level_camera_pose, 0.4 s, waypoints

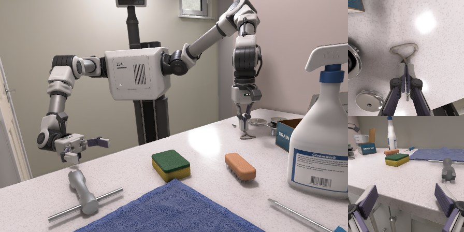R -243 237 549, 86 -1 -52, -52 0 -86, 96. L 219 230 669, 0 100 0, -100 0 1, 0. Camera 262, -2 26 97, 100 6 0
R439559387586499448448500414096 L555557417500600500400500501000

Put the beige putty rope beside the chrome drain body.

L552561418500600500400500501000
